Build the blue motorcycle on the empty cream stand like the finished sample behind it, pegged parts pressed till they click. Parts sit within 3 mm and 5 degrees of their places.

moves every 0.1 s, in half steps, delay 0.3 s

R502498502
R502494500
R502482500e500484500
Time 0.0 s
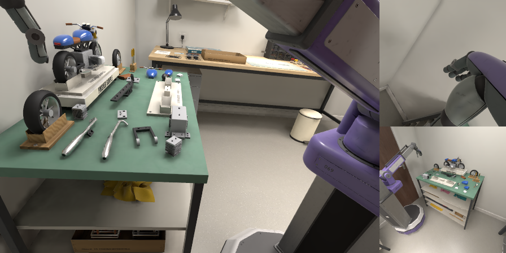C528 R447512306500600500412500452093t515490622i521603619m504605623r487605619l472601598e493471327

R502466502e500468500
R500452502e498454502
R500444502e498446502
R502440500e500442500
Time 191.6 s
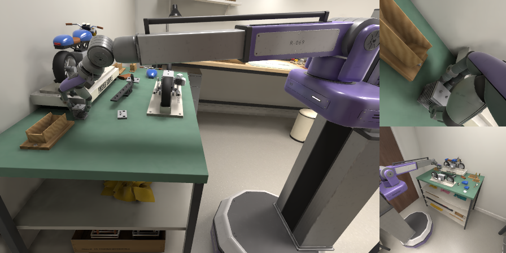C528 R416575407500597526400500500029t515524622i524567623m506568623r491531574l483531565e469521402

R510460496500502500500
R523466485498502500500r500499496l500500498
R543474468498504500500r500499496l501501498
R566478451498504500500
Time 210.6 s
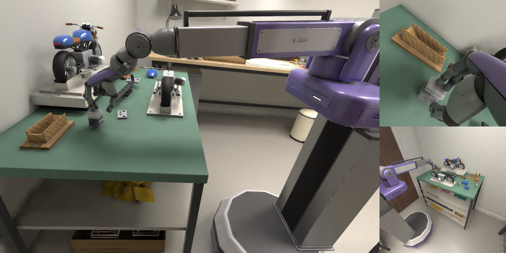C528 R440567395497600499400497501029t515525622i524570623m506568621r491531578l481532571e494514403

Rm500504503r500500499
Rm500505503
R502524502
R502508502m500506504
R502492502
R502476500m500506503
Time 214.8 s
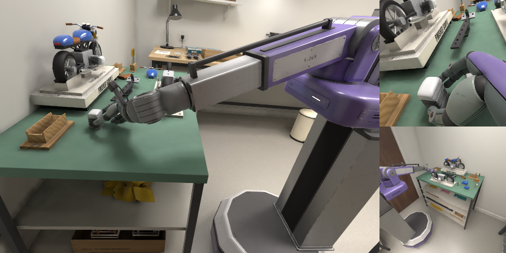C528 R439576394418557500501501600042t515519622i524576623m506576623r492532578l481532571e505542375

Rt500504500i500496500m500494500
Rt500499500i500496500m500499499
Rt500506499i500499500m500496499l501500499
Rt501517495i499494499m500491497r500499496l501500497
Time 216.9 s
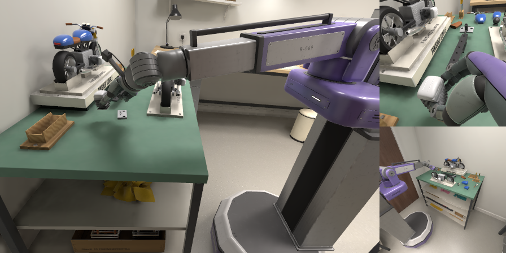C528 R441562408435576499499500600029t515524622i524568622m506568623r492529565l483531557e501522388

R533464613500498440500
R533470613500498440500
R533474613500498440500
R535480613502498442500
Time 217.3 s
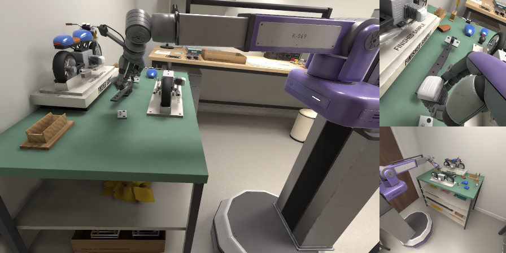C528 R448553430470595498497502600029t515524622i523569623m506568623r492528564l483531556e492504407

R537486613502498442500
R541492612502498442500
R540500602502498446500
R538506591502498454500t502528489i499488497
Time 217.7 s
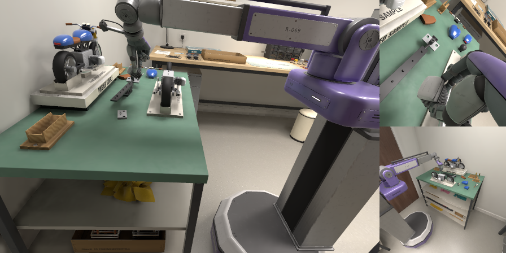C528 R456548453512599497497503600029t515524622i523569623m506568623r492528564l483531556e480497427

R531512567503498464500
R524518543503498476500
R517524521501498486500
R512530510502500494500
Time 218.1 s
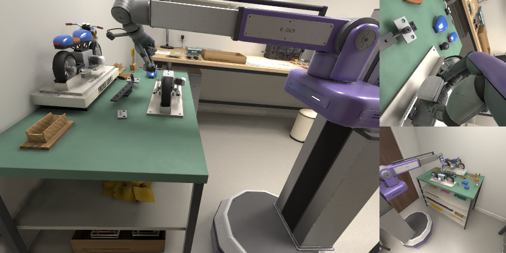C528 R465547474547588498496505600029t515524622i523569623m506568623r492528564l483531556e471499445

R506526502
hold
R502502500
hold
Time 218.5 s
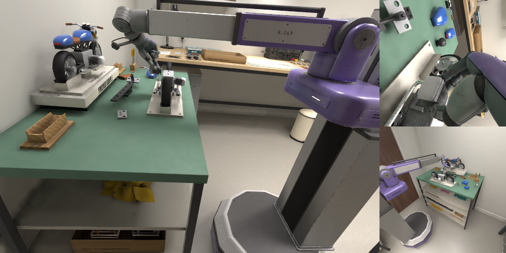C528 R469552480558582499496504600029t515525622i523568623m506568623r492528564l483531556e469506450

hold
R504496498508500496500
R504496494516500493500
R504496492518498491500
R506496494516498491500
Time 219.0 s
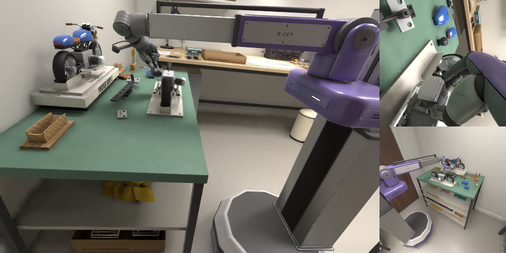C528 R469554480558582499496504600029t515525622i523568623m506568623r492528564l483531556e469508450

R508498498510500496500
R510498500504500498500
R508500502
R504502502t501527490m499485495
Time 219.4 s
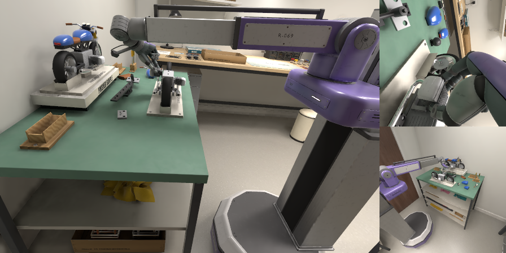C528 R470553479562578508495493600029t515525622i523568623m506568623r492528564l483531556e468511445

R504506502
R504506500
R504504498
R506502498498500500500
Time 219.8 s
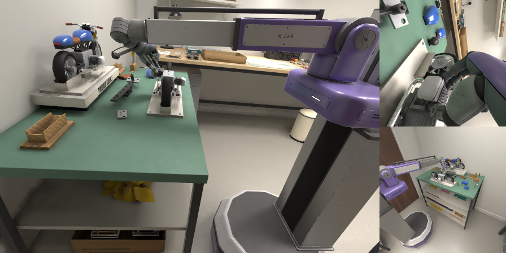C528 R471553479563577510495491599029t515525622i523568623m506568623r492528564l483531556e469512444

R504502502486500501500
R504502508476500499500
R504506508480500499500
R504508504
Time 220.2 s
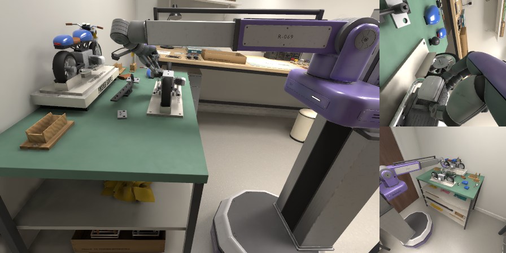C528 R471554479563577510495491600029t515525622i523569623m506568623r492528564l483531556e468513444

R504506502
hold
hold
hold
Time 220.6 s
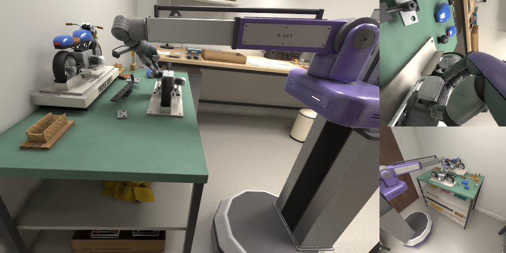C528 R471556480564577501495503600029t515525622i523569623m506568623r492528564l483531556e468511448

R504510502500502502500
R506520502
R506526502
R504524502
R504516502
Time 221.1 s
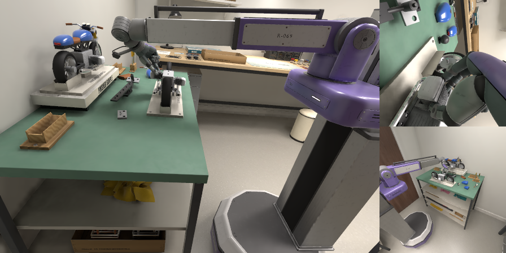C528 R471557480563577501495503600029t515525622i523569623m506568623r492528564l483531556e468512449

hold
hold
Rt500514496i500494499m500492497r500500499
Rt501500500i501500500m501500500r500500499l501500500
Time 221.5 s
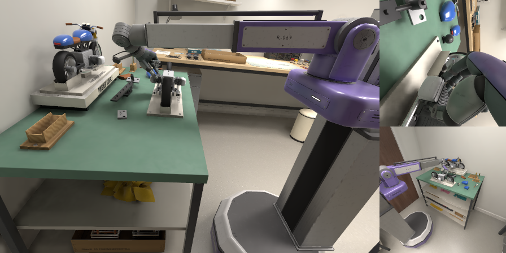C528 R470561480563578501496503600029t515525622i523568622m506568623r492528564l483531556e468516449

Rt500499500i500501500m500501500r499500500l499500500
Rr499500500l500500501
Rt500501500i500502500m499501500r499500500l500500501
Rt500500499i500503501m500502500r501500500l501500500
Rt500496500i500507501m500505500r501500500l501500501
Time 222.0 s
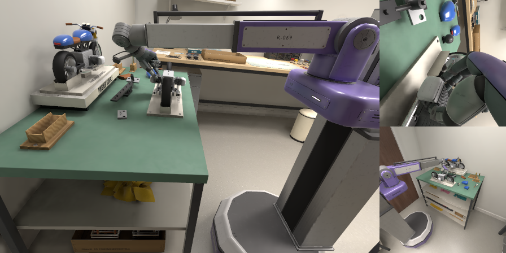C528 R471561480563578501496503600032t515522622i523568622m506569624r492528564l483531556e468516449

Rt500495500i500512501m500507500r500500503l500500502
Rt500497500i501514500m500505499r499502509l499500509
R506502502t500499500i501516500m501503499l499500507
Rt501501500i501518500r499501506l500501509
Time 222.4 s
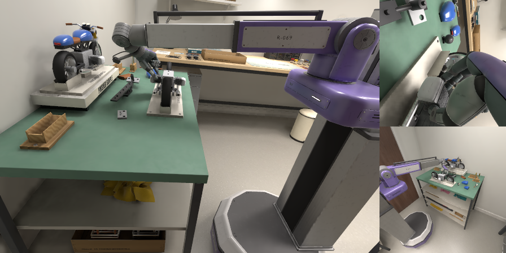C528 R470561480563578501496503600036t514520622i523568623m506572624r493528565l483531557e468516449

Ri501519500r499501505l500502507
Ri502520499r500501503l500502506
Rt500501500i502521499r500501503l500501502
Ri502522499l500501502
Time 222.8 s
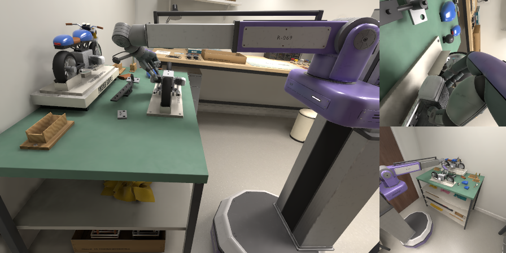C528 R470561479563578501495503600041t515518622i523571622m506576623r492530574l482531566e468516448

Ri502523499
Ri502524499
R502500508i502525499
R492488508i502526498
R482474511t500498500i502528497m500502500
R476466509498500500500t500494500i500504499m500505500
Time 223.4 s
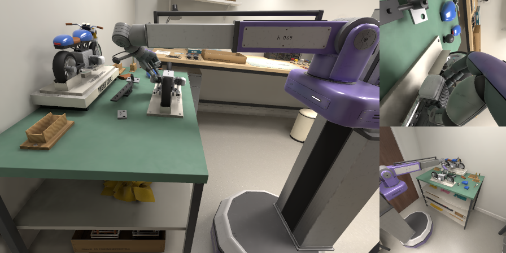C528 R471561479563578501495503600041t515519622i523573622m507577623r491531578l482532570e468516448

R478466509498496502500t500491500i499493502m500508500
R483468521496490504500i499488502
R487466537494484508500i499491502
R489462565490474512500i499494501
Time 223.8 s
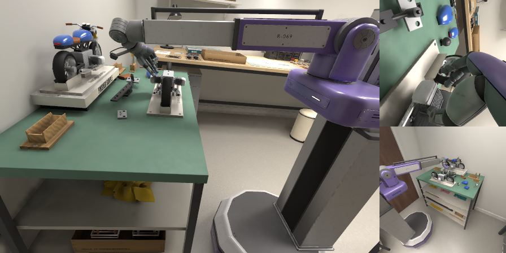C528 R467557481563578500496503600057t515517622i525599620m507578623r491531578l482532570e465512450

R490458590489466516500
R496466608487462519500i500498500
R503478616487460519500
R511490620487458519500
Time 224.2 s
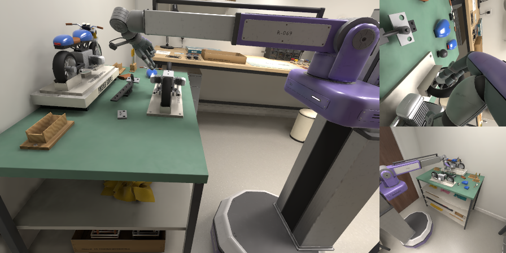C528 R463550488559581504484507598061t515510622i524587623m507585623r491531578l482532570e466504455

R517500619487458521500
R523508621487458521500
R527514619487458521500
R531522617487456521500
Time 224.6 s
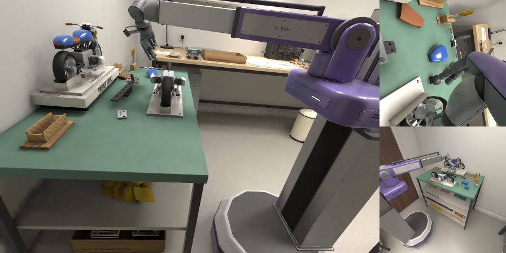C528 R462546511547588509456514589060t515510622i524585623m507585623r491531578l482532570e478496476

R533526617487456521500
R537530615485456521500
R539534615485456521500
R541538612485454521500
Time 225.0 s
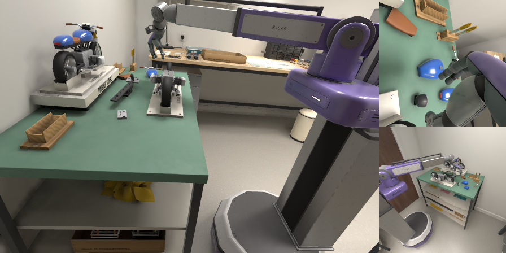C528 R466549536531594512430515570060t515510622i524585623m507585623r491531578l482533570e494497501

R543540610485454523500
R540536600485458521500
R534532587487464517500
R525524563490474512500
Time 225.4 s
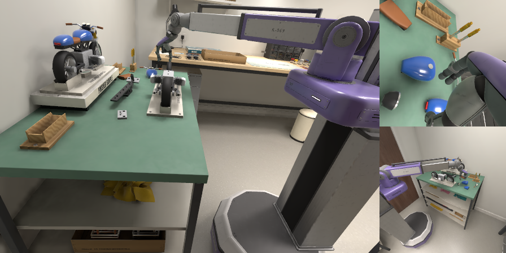C528 R472556559515598508410510543060t515510622i524585623m507585623r491531578l482533570e510503530

R518516539494482508500
R511508520
R504500506500498502500
R502498498500500502500
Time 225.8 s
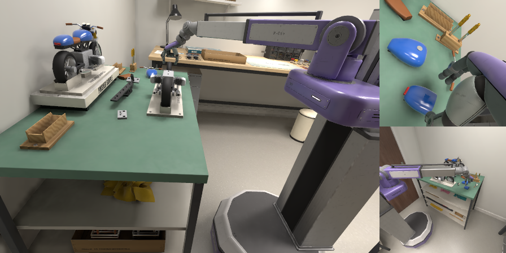C528 R478563577502600501402502518060t515510622i524585623m507585623r491531578l482533570e521510556

hold
hold
R493518486
R487538477
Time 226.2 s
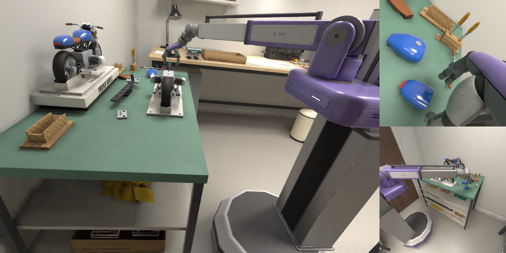C528 R479564580500600500401500514060t515510622i524585623m507585623r491531578l482533570e523512560

R485550477
R491550482
R496542490
R500534494t500501500m500498500
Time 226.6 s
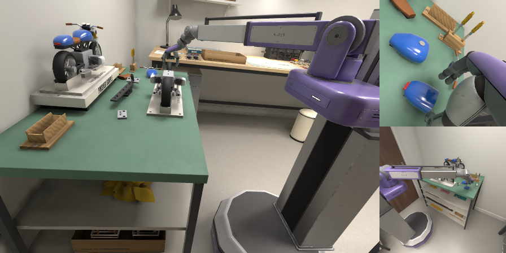C528 R478568578500600500401500514060t515510622i524585623m507585623r491531578l482533570e522516558

R500520498t500505500i500496500m500495500
hold
R502500500m500495500
Rt500502500i500497500m500495500
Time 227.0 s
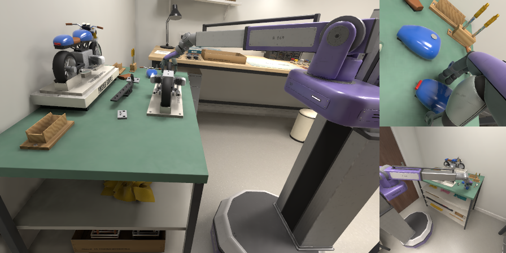C528 R477578575500600500401500514060t515510622i524585623m507584623r491531578l482533570e521524556

Ri500497500m500495500
Rt500502500i500497500m500495500
Rt500498500i500497500m500501500
Ri500496500m500501500
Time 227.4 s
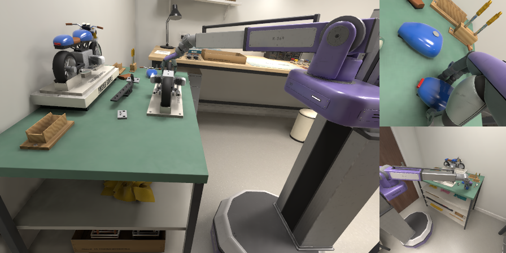C528 R477579576500600500401500514050t515515622i524581623m507578623r491531578l482533570e521525556

Ri500495500
Ri500494500
Ri500493500
Ri500495500
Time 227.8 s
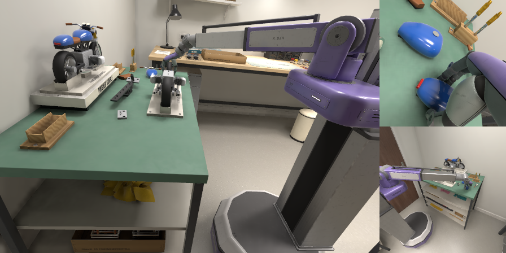C528 R477579576500600500401500514049t515513622i524576623m507578623r491531578l482533570e521525556

Rt500507499m500497499r500500499
Rt501514498i499495499m500494499r500499496l501499497
Rt501518497i499493498m500492498
Rt501515497i499491498r500499496l502499496
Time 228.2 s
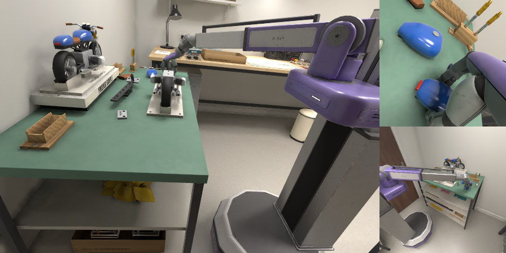C528 R477579576500600500401500514048t515512622i524572623m507577623r491531578l482533570e521525556

R500498498t501516497i499488498m499492498r500499496l502500496
R500498496r500499496l502500496
R500498494r500499496l501499496
Rr500499496l500499496
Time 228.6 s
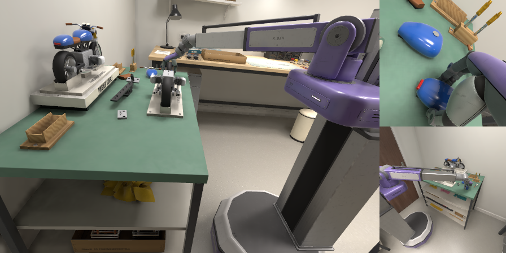C528 R477579576500600500401500514043t515516622i524573623m507575622r492530575l483531566e521525556

hold
Rt502517497m500493499r500499496l500500497
Rr500499496l501500497
R502486498
